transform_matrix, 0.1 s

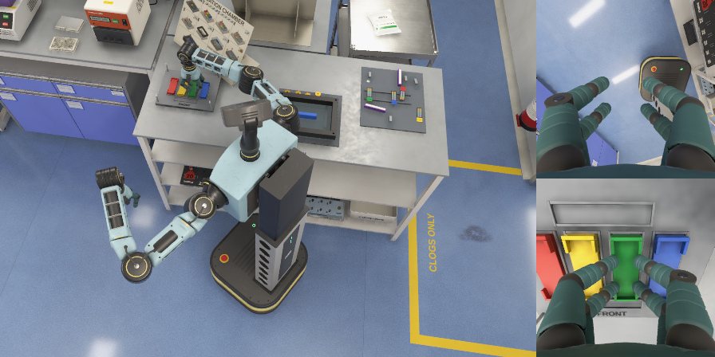R 625 -267 40, 0 0 -100, -85 -53 0, 16, tips 19 -15 131, 19 17 131, -19 16 132, -19 -16 131. L 338 370 161, 0 0 -100, 0 -100 0, 38, tips 19 27 131, 19 -27 131, -19 -27 131, -19 27 131. Base. Camera -473 611 1660, 28 -39 -88, -78 -63 3
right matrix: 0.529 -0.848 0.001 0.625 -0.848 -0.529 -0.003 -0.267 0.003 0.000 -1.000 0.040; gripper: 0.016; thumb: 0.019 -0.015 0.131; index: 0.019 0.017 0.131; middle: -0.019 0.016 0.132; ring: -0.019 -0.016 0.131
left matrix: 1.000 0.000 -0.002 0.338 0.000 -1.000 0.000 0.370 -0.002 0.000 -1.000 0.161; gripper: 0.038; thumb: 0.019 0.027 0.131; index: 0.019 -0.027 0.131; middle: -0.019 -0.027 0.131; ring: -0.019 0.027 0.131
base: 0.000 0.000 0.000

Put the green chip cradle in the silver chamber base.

right matrix: 0.529 -0.848 0.003 0.625 -0.848 -0.530 -0.004 -0.267 0.005 0.000 -1.000 0.040; gripper: 0.014; thumb: 0.019 -0.018 0.130; index: 0.019 0.017 0.130; middle: -0.019 0.016 0.130; ring: -0.019 -0.017 0.130
left matrix: 1.000 0.000 -0.002 0.338 0.000 -1.000 0.001 0.370 -0.002 -0.001 -1.000 0.161; gripper: 0.037; ring: -0.019 0.028 0.131
